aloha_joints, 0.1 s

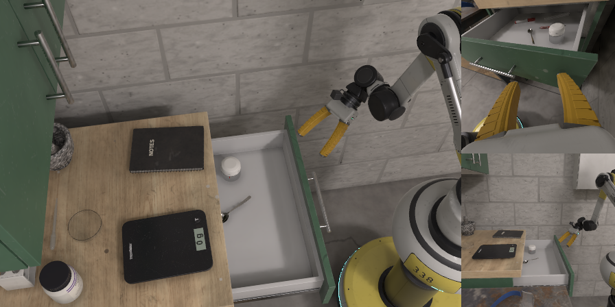R joints 119 51 165 53 100 82, 3 -478 822, 78 -22 -59, -27 -96 0, 81. Torso joints 75. Camera 809 -129 2055, -43 -36 -83, -61 79 -3
[2.069, 0.886, 2.879, 0.929, 1.753, 1.434, 0.73, 0.075]

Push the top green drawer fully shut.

[2.045, 0.902, 2.880, 0.933, 1.726, 1.454, 0.72, 0.075]
